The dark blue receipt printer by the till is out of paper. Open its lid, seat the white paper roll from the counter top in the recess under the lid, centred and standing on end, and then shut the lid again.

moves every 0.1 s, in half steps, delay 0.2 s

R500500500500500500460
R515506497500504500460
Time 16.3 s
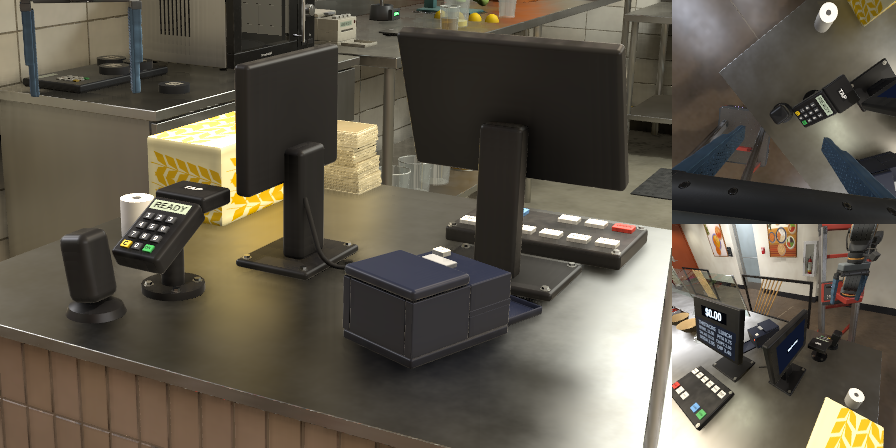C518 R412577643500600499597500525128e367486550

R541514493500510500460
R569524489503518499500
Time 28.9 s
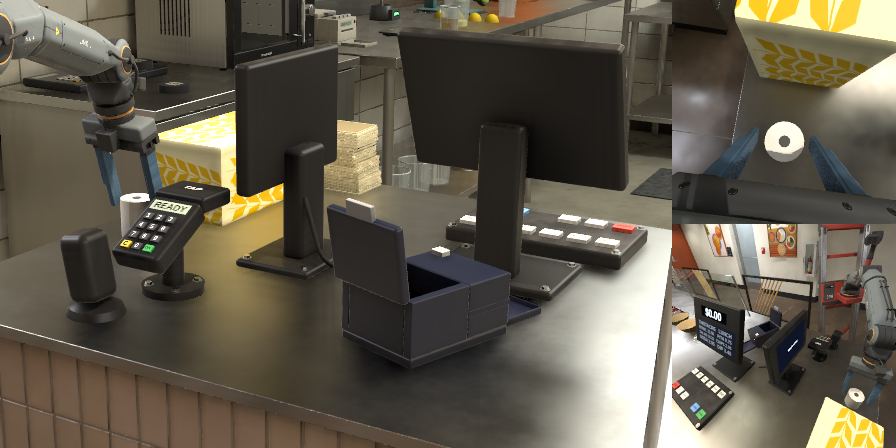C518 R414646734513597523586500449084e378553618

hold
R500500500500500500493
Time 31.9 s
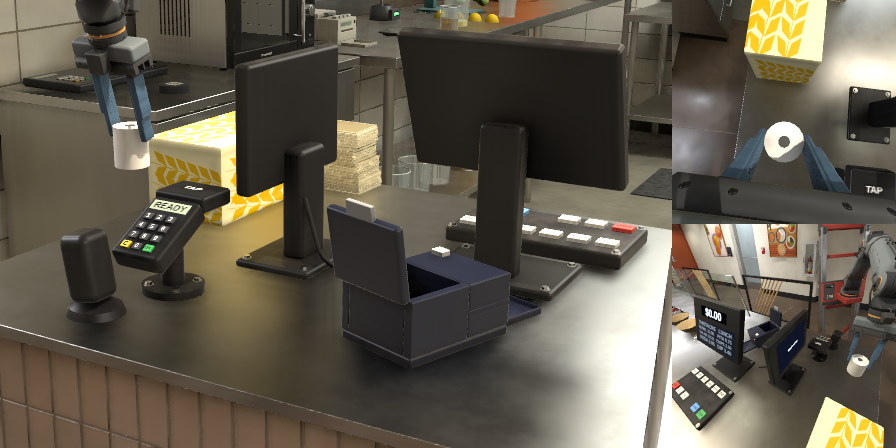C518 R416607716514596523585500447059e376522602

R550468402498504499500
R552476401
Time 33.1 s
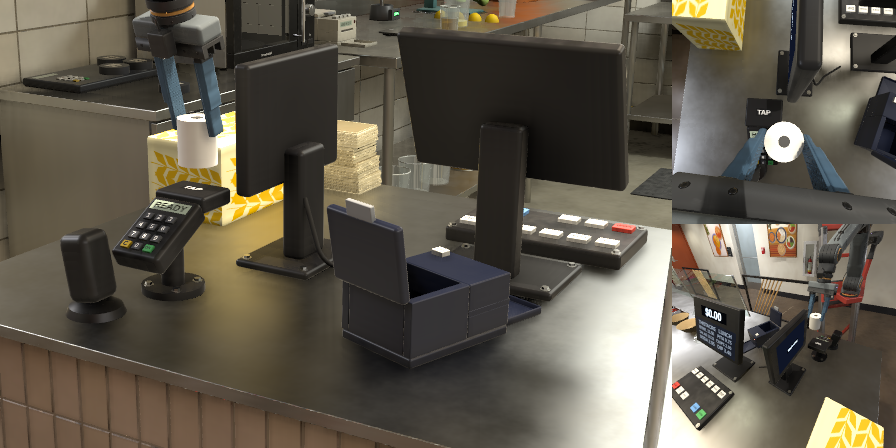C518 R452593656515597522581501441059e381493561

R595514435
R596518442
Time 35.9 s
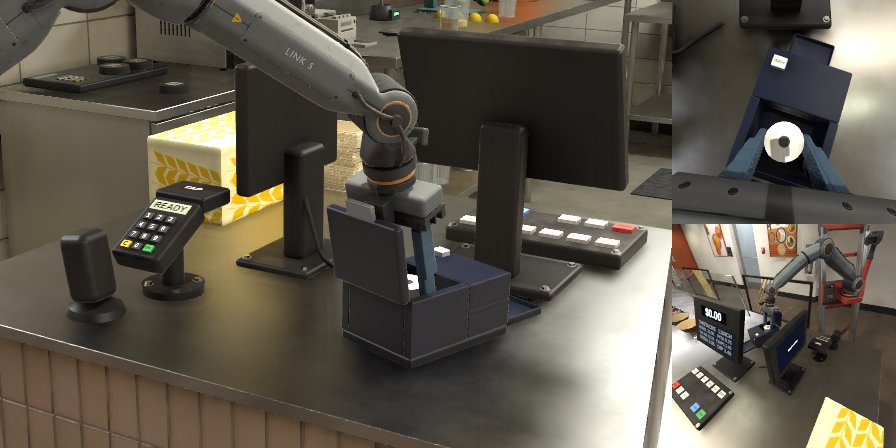C518 R526641612516596521576501435059e429523558

hold
hold
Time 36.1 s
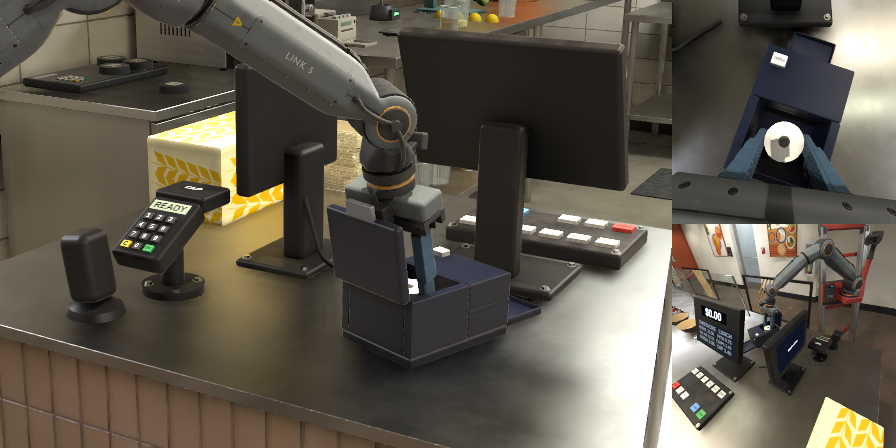C518 R526642612517596521576501435059e429524558

hold
hold
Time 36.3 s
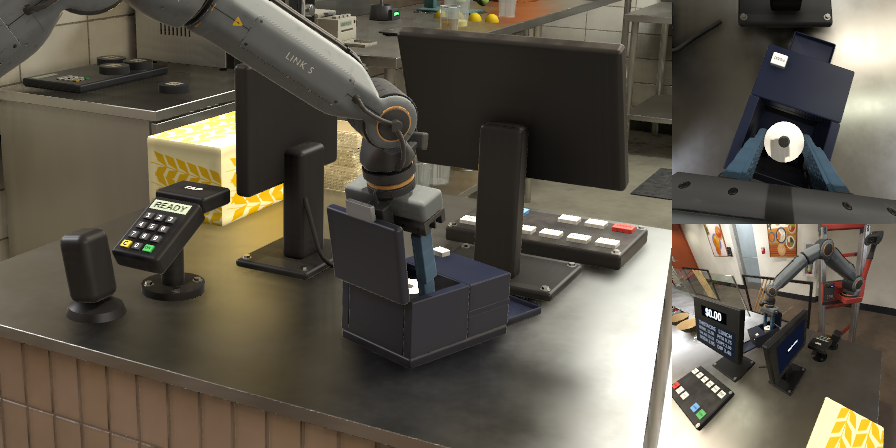C518 R526642612517596521576501435066e429524558

hold
hold
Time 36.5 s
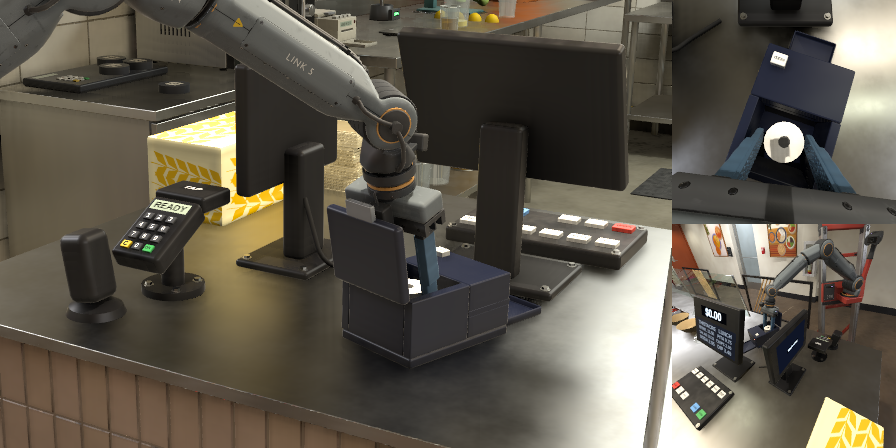C518 R526643612517596521576501435068e430524558

R498480499
R498456499
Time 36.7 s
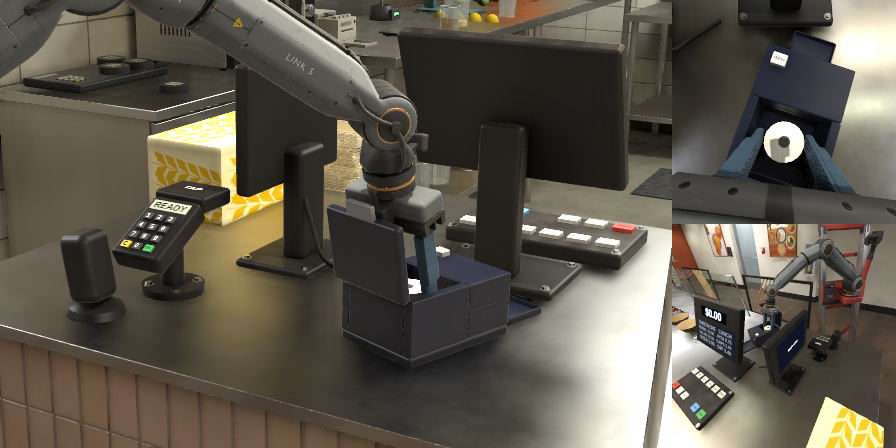C518 R526643612517596521576501435068e430524558

R498428499
R498414499500502500500
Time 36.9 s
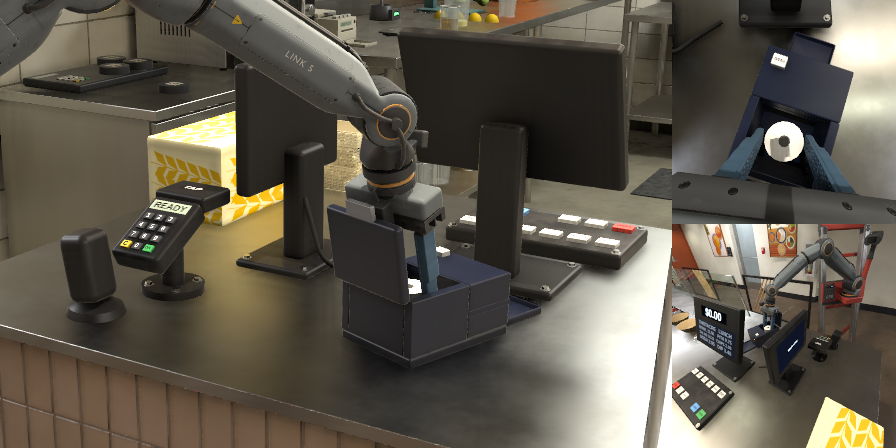C518 R526641612516596521576501435068e429523558

R494404494500508500500
R491402492499516502500
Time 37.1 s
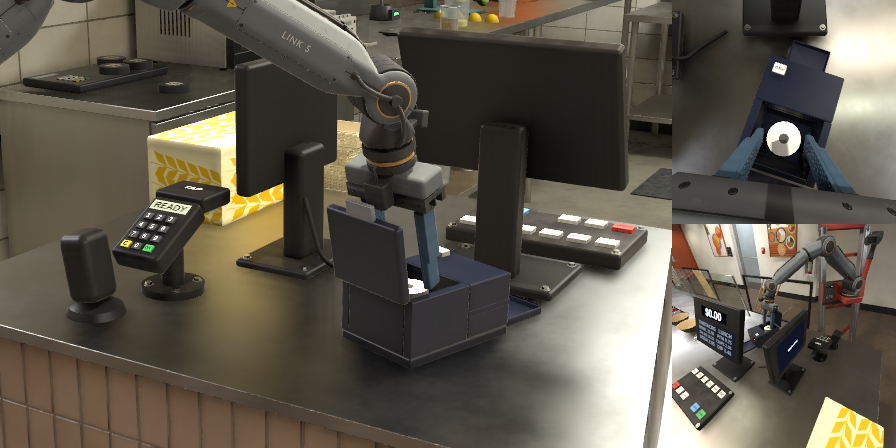C518 R526632612517596521576501435068e427520557

R487406490499518502500
R489414491498518499500
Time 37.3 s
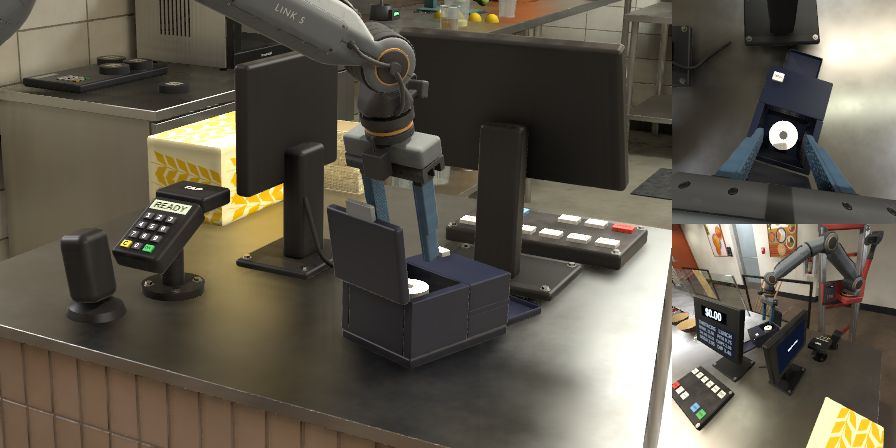C518 R525622611518596520574501432068e424516555

R489430491498514499500
R492452493499510502500
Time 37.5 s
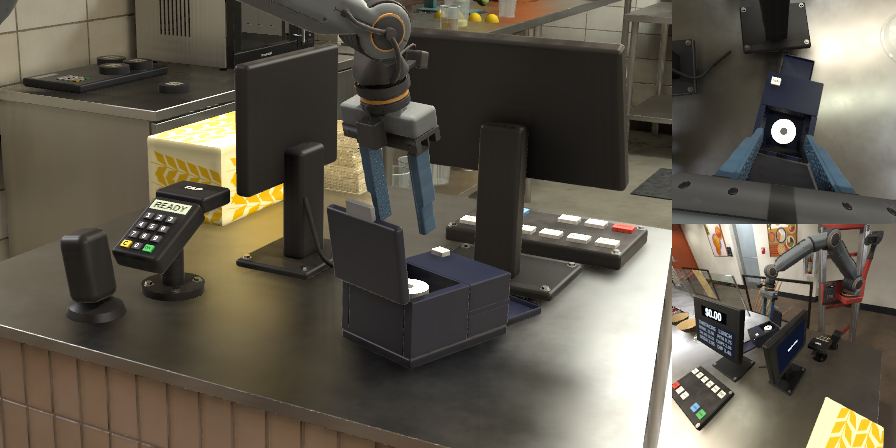C518 R524612610519596518569501427068e420512554

R498476496499506502500
hold
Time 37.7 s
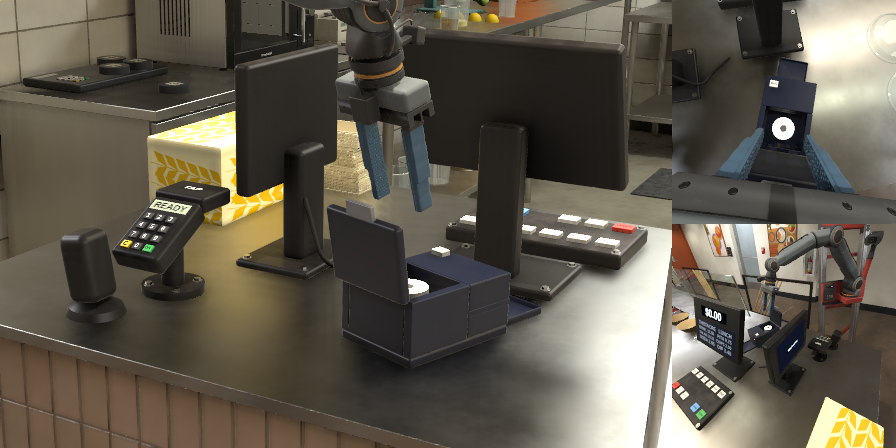C518 R523605609520596517565500424068e417509553

R500500500
hold
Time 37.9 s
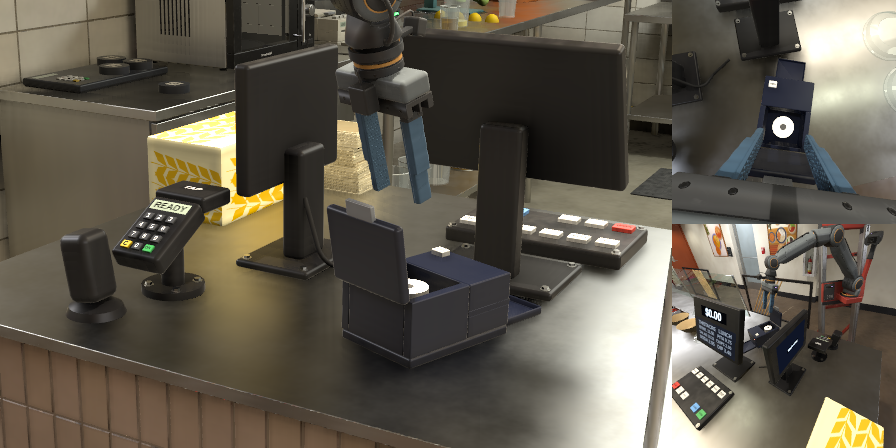C518 R523603609520597516564500423068e416508553

hold
hold
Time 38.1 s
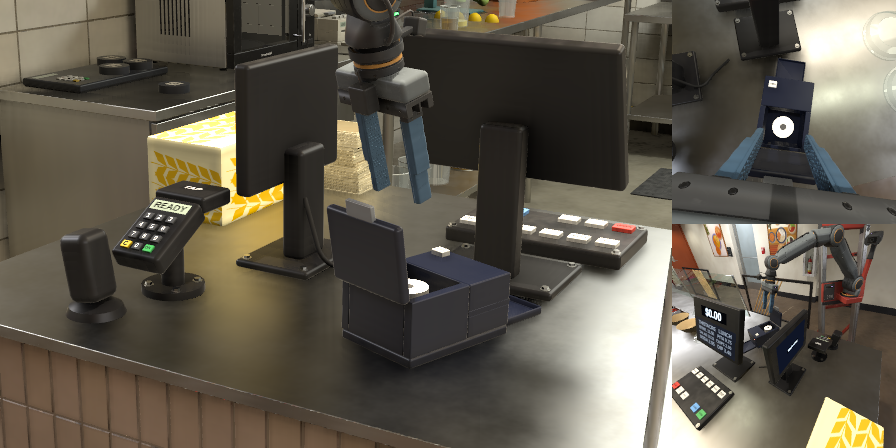C518 R523603609520597516564500423068e416508553

R479496484
R456494463
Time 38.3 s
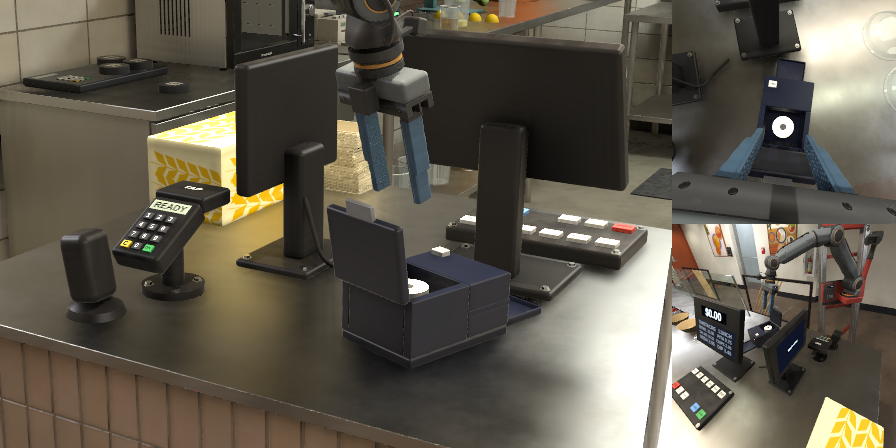C518 R523603609520597516564500423068e416508553

R432490445
R423494437
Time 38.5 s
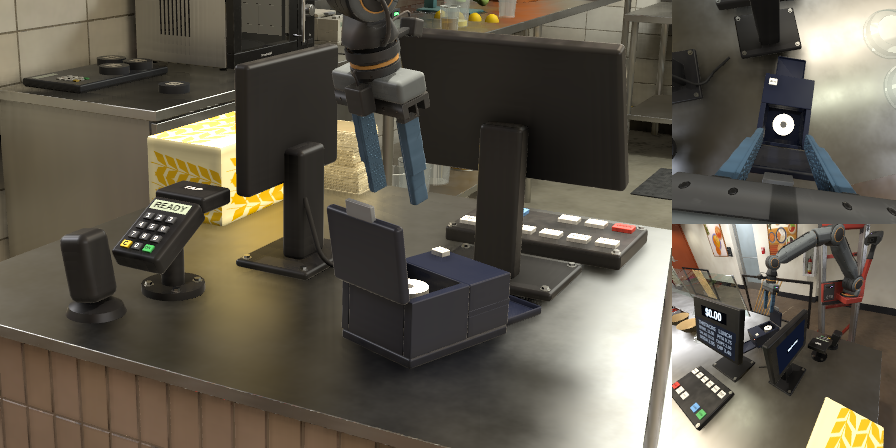C518 R520603607520597516564500423068e415507552

R425502438
R440520452
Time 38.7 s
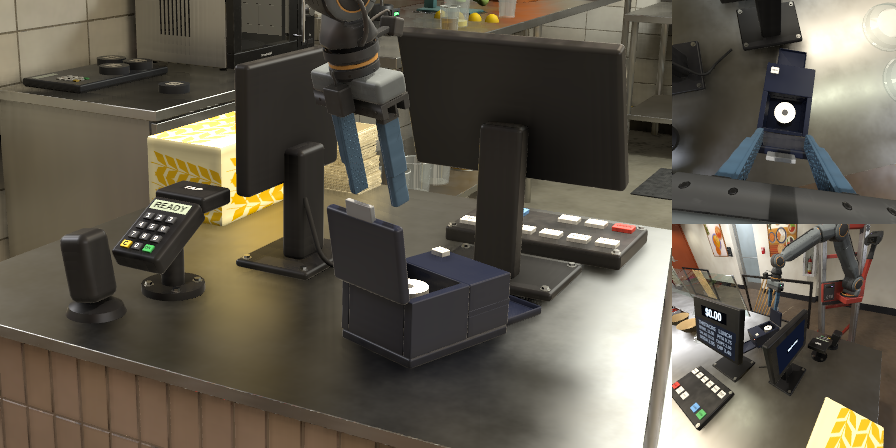C518 R513602601520597517564500423068e409501548

R467546474
R494560494
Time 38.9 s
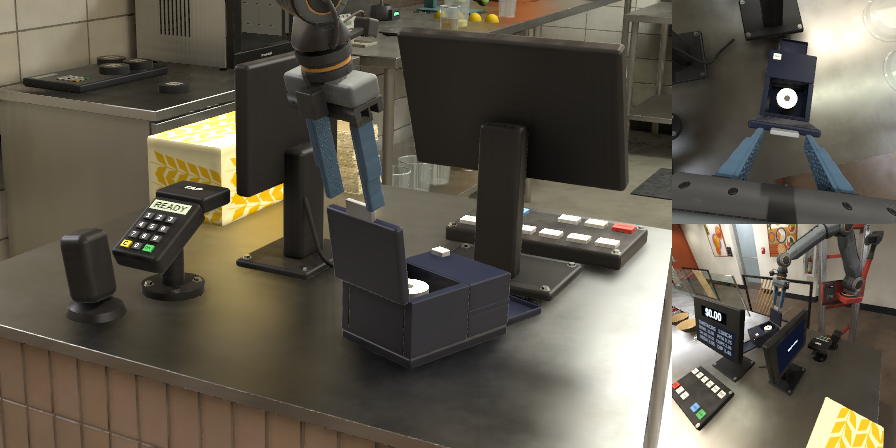C518 R507602596521596517564500423068e402496544

R526552519
R545530538
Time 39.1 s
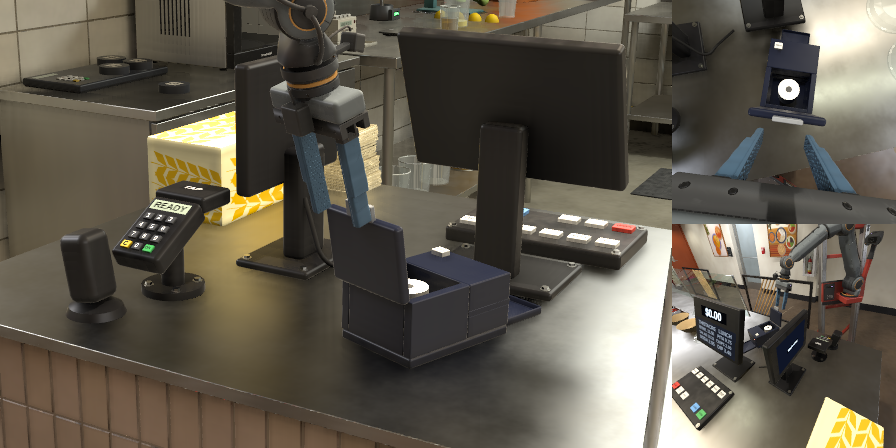C518 R502608592520596517564500423068e399494542

R559508550
R562500552
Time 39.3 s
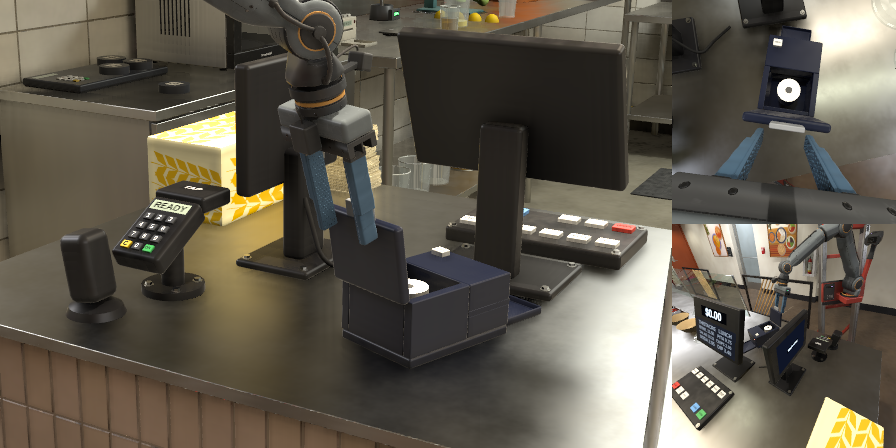C518 R506613595520597516564500423068e403497544

R562506552
R559520550
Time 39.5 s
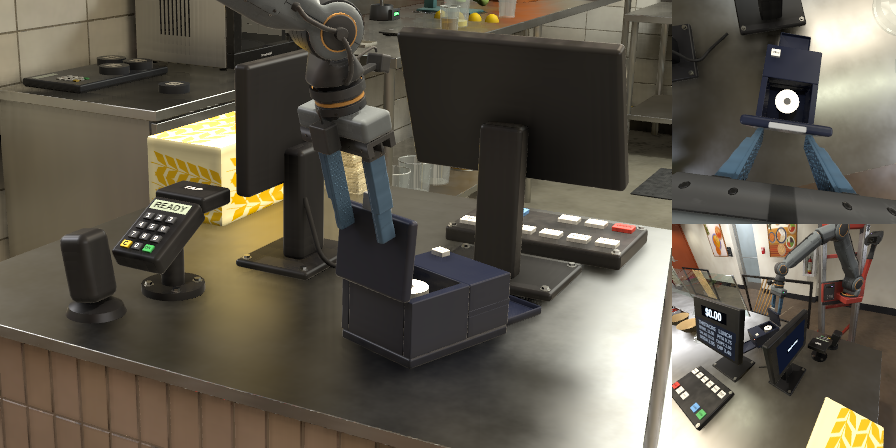C518 R512613600520597516564500423068e409501547

R554538547
R549548542
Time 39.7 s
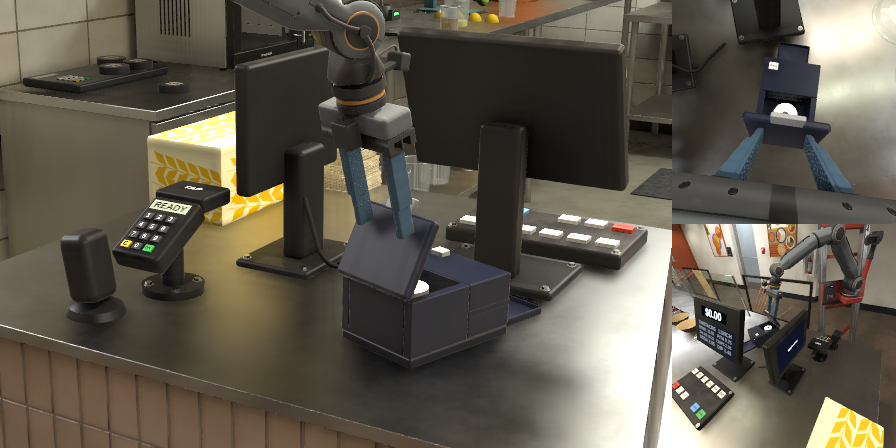C518 R518615605519597516564500423068e414506551

R538552531
R527550520
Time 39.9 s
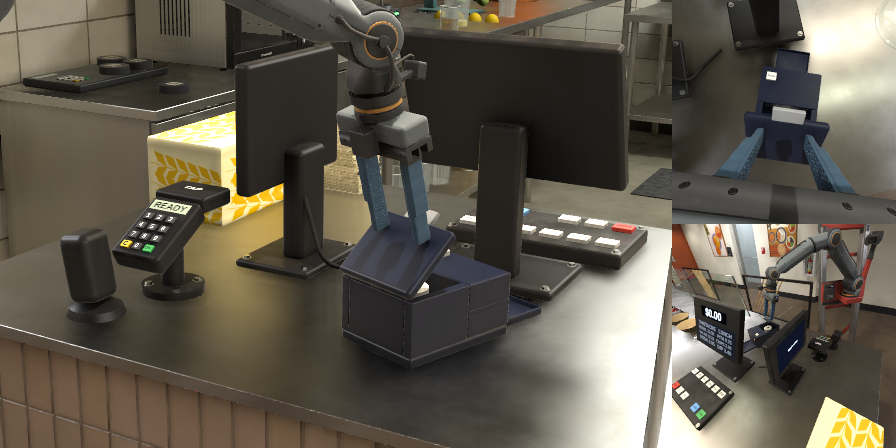C518 R524619610519597516564500423068e420512554

R517544514
R511534509
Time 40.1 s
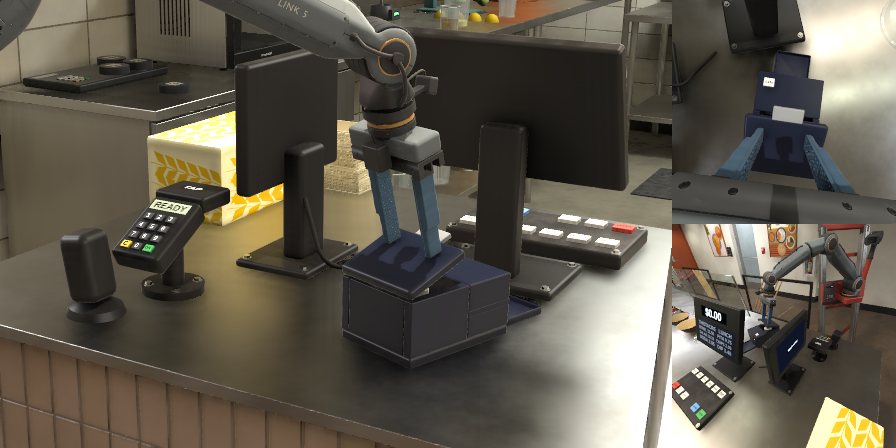C518 R528624613519597516564500423068e424518557

R504518505
hold
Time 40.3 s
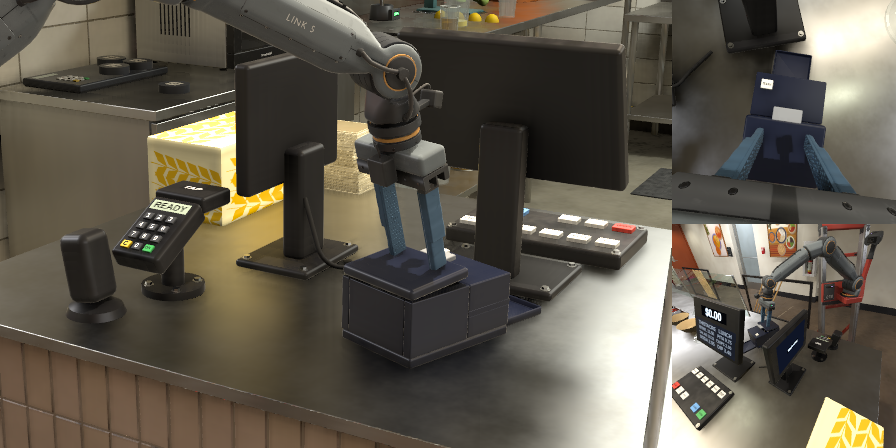C518 R529629615519597516564500423068e427521559

hold
R497488498
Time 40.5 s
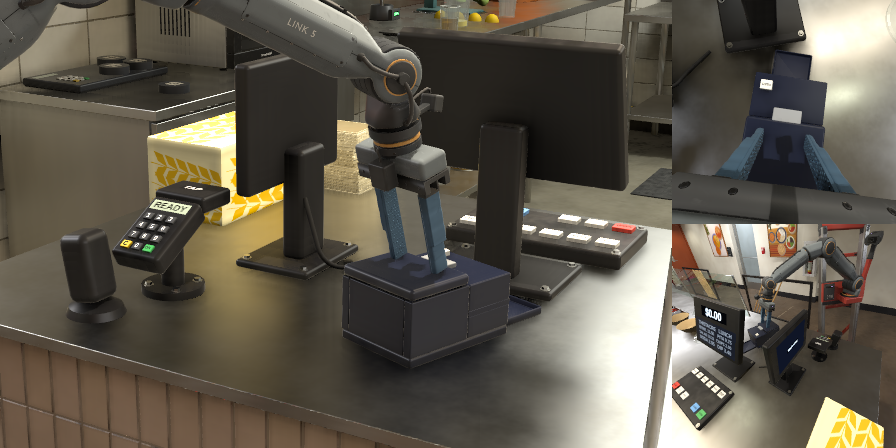C518 R530630615520597516564500423068e427522559

R495466497
R491436492
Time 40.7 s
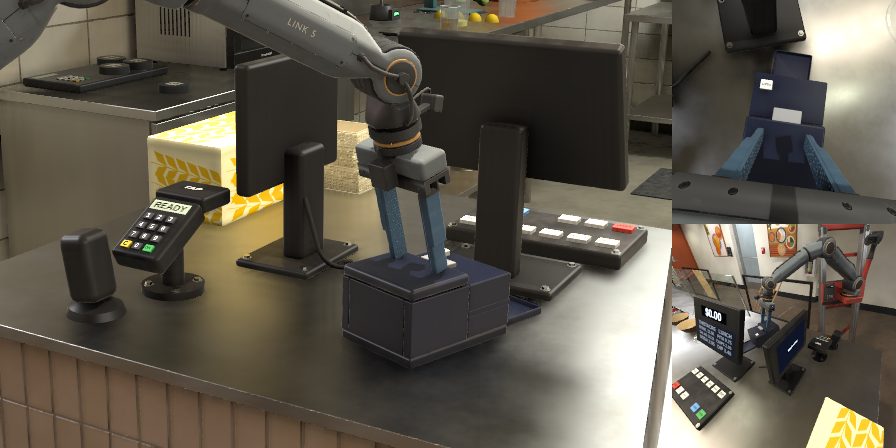C518 R530630615520597516564500423068e427522559

R489420491500500500540
R487412490500500500540
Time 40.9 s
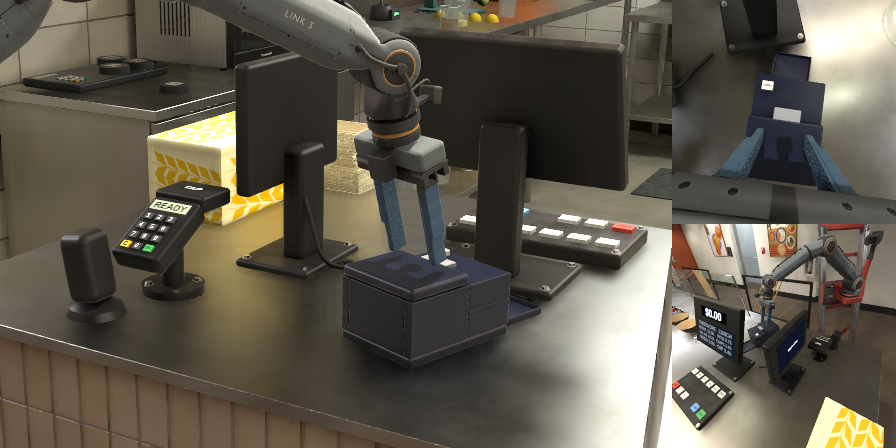C518 R529625614520597516564500423068e426520559

R487416490500500500540
R489434491500500500540
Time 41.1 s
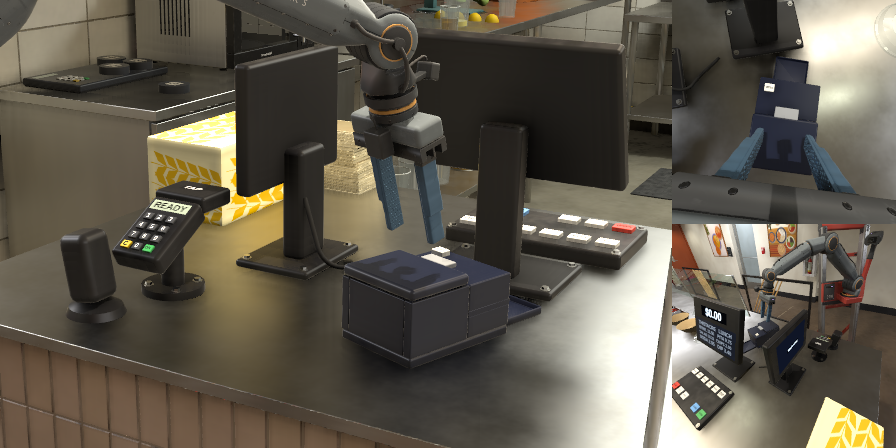C518 R528619614520597516564500423068e424517557

R494454494500500500540
R498478496499500502540
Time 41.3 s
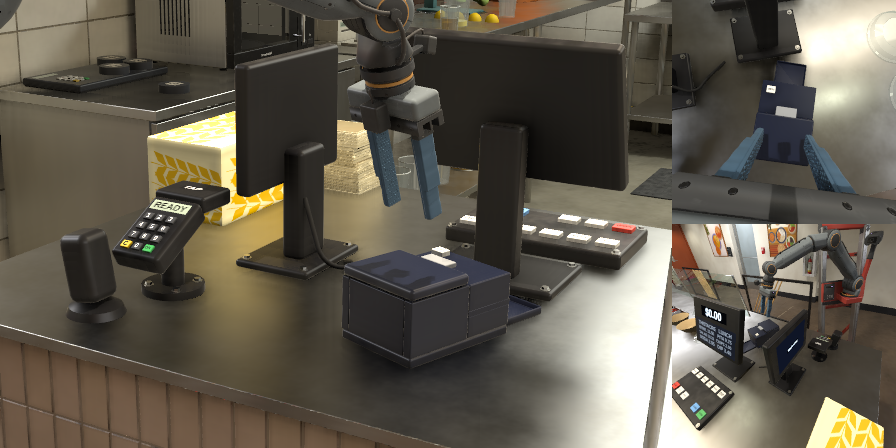C518 R527608612521596517564500423071e421513556

R498492499499500502524
R500500500
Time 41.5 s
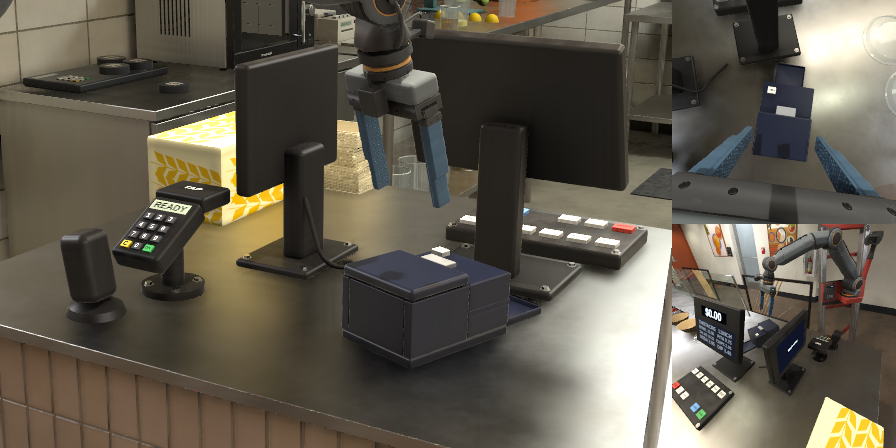C518 R526604612520596516564500423108e419511555

hold
R500500500
